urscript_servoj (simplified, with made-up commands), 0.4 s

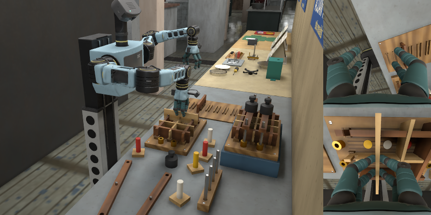R joints 94 20 -97 108 -88 83 -4, 380 0 100, -1 1 -100, 2 -100 -1, 1, tips 19 -8 131, 19 10 131, -19 9 131, -19 -8 130. L joints 84 116 -68 119 -80 103 -16, 274 500 217, 0 0 -100, 94 -35 0, 72, tips 19 44 131, 19 -44 131, -19 -44 131, -19 44 131. Torso joints 683. Base. Camera 797 -1253 693, -36 85 -39, 92 39 0
right: servoj([1.6347, 0.3507, -1.7010, 1.8800, -1.5405, 1.4411, -0.0710])
right: rq_move(252)
right: set_thumb([0.019, -0.008, 0.131])
right: set_index([0.019, 0.010, 0.131])
right: set_middle([-0.019, 0.009, 0.131])
right: set_ring([-0.019, -0.008, 0.130])
left: servoj([1.4578, 2.0207, -1.1798, 2.0731, -1.3899, 1.8009, -0.2725])
left: rq_move(90)
left: set_thumb([0.019, 0.044, 0.131])
left: set_index([0.019, -0.044, 0.131])
left: set_middle([-0.019, -0.044, 0.131])
left: set_ring([-0.019, 0.044, 0.131])
set_torso([0.683])
set_base([0.000, 0.000, 0.0000])

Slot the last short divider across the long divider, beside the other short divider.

right: servoj([1.6151, 0.3478, -1.7205, 1.8783, -1.5657, 1.4218, -0.0677])
right: rq_move(255)
right: set_thumb([0.019, 0.014, 0.119])
right: set_index([0.019, -0.025, 0.106])
right: set_middle([-0.019, -0.026, 0.107])
right: set_ring([-0.019, 0.026, 0.105])
left: set_index([0.019, -0.045, 0.131])
left: set_middle([-0.019, -0.045, 0.131])
left: set_ring([-0.019, 0.045, 0.131])
set_base([0.000, 0.000, -0.0001])
